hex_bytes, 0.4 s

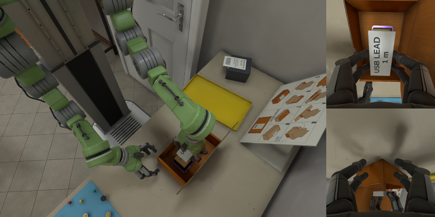R -75 729 168, 58 81 8, -14 0 99, 64, tips 19 -40 147, 18 40 146, -18 40 147, -18 -40 146. L 73 675 202, 0 100 0, 72 0 -69, 47, tips 18 32 146, 18 -31 146, -18 -31 146, -18 32 146. Base. Camera 1578, -4 87 50, 100 4 0

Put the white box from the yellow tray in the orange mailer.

8008008008008008007DF8008008008008008008008008008008008007FB8089A9800800800BF2800800800800800800800800800800800800800800800
